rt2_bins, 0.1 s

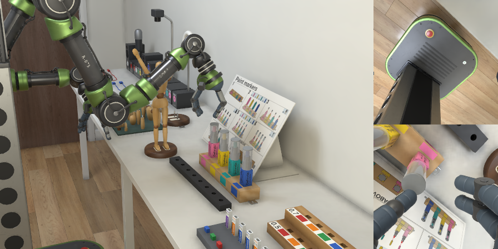R 560 -231 201, -4 4 -100, -74 67 6, 39, tips 0 -29 145, 12 28 146, -12 27 146. L 236 160 32, 0 0 -100, 57 -82 0, 126, tips 0 75 145, 12 -74 147, -12 -74 147. Base. Camera -85 -1582 697, 36 87 -34, 92 -38 1

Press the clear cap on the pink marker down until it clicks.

0 133 126 141 126 126 128 175 128 128 128 128 128 128 128 128 128 128 128 128 128 128 128 0 128 128 128 128 128 128 128 128 128 128 128 128
